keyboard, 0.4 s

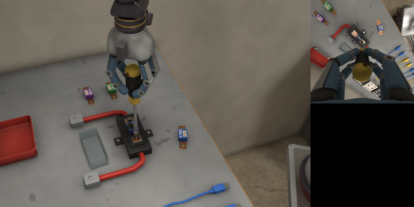R -46 502 567, 0 100 0, 93 0 -36, 9, tips 18 -13 147, 18 12 146, -18 13 147, -18 -13 146. Base. Camera 715, 0 70 71, 100 0 0

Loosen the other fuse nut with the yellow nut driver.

> e10 z3 thumb 0 -2 0 index 0 2 0 middle 0 2 0 ring 0 -2 0
